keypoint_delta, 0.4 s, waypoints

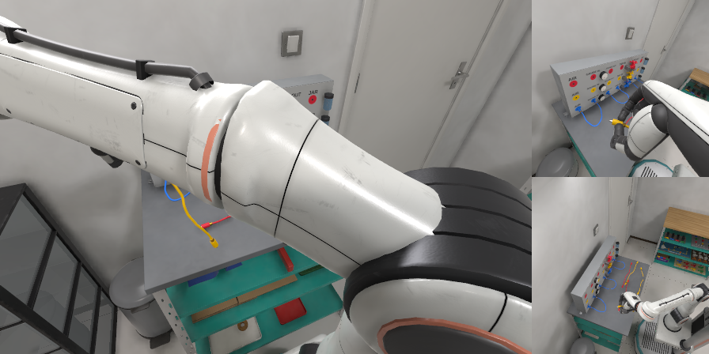R -262 286 428, -27 92 27, 66 -3 75, 0, tips 25 51 155, 26 78 157, 9 64 89, -14 61 79, -31 59 72. Base. Head -23 38. Camera 586, 0 62 78, 100 0 0

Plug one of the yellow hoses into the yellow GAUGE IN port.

R476520528540492553550488540t503515493i503488494m500500501r500500500l501499500 B500500500 E503501
